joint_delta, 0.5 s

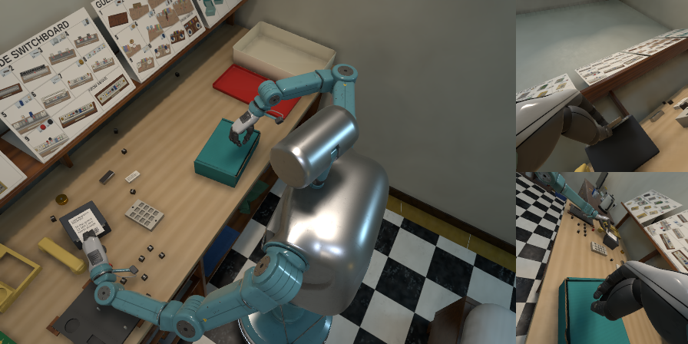R joints 86 81 -79 131 88 -54 0, 400 -251 978, -1 0 -100, 65 76 -1, 4, tips 15 37 124, 21 56 125, 4 56 125. L joints 40 26 -15 52 139 -39 -104, 685 270 881, 68 -50 -54, -50 22 -84, 0, tips 16 -42 124, 16 -55 125, 7 -44 65. Torso joints 285. Base. Camera 51 552 2017, 18 -55 -81, -90 -42 8

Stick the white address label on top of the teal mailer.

R501500500501500499500499t500500500i500500500m500500500 L484580457658476594635500t501495498i501509498m500500498 B500500500
